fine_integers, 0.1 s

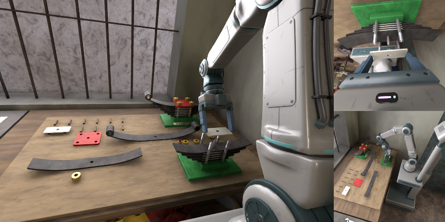R 376 -70 182, -59 -1 -80, 2 -100 0, 97. Base. Camera -32 256 462, 86 -27 -44, -25 -96 11
37599,-7006,18216,29796,383,-9799,9694,0,0,0

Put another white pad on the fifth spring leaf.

37553,-7109,17188,29830,337,-9700,9304,0,-1,3
